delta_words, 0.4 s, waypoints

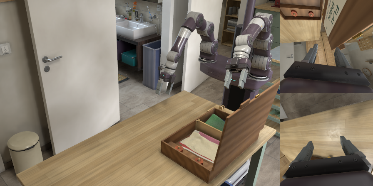R 142 809 1512, -25 93 -25, 68 36 64, 89. L 409 550 1091, -31 66 -69, 70 -33 -63, 56. Base. Camera 953, 0 47 88, 100 0 0

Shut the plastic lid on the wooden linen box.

R left 5 down 4 away 17 tipnear 1 open 5 L right 35 up 25 near 43 tipnear 1 ccw 12 tipleft 9 close 3 B500500500
